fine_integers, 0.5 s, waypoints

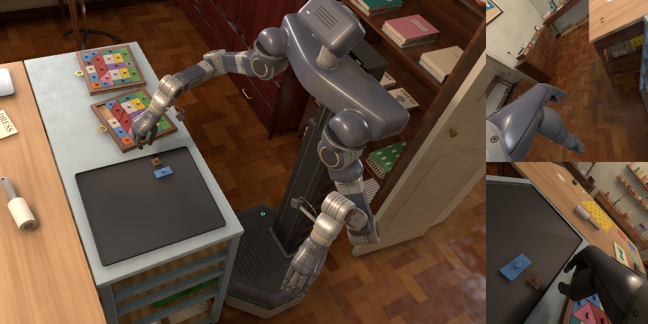R 507 -261 77, 0 0 -100, 98 21 0, 11, tips 15 29 124, 15 65 126, 6 43 74, -10 40 66, -22 39 59. L 309 420 170, 0 0 -100, -87 -50 0, 96, tips 15 12 123, 21 -106 124, 4 -106 125, -13 -107 122, -28 -104 102. Base. Camera 848 786 1296, -39 -52 -75, -88 46 14
50716,-26054,7688,19700,24418,32,1069,1477,2855,12433,1536,6530,12594,618,4317,7408,-957,4028,6567,-2163,3942,5913,30944,41988,16963,27218,-15685,-66,9600,1511,1202,12308,2106,-10566,12423,401,-10620,12530,-1250,-10690,12154,-2810,-10438,10221,0,0,0

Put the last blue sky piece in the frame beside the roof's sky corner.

47899,-17243,6128,16784,26520,-19,1044,1474,2867,12433,1525,6502,12591,631,4327,7401,-960,4027,6577,-2148,3913,5917,30956,42001,16986,27214,-15687,-65,9600,1511,1202,12308,2106,-10566,12423,401,-10620,12530,-1250,-10691,12154,-2810,-10438,10221,-15,-26,-1
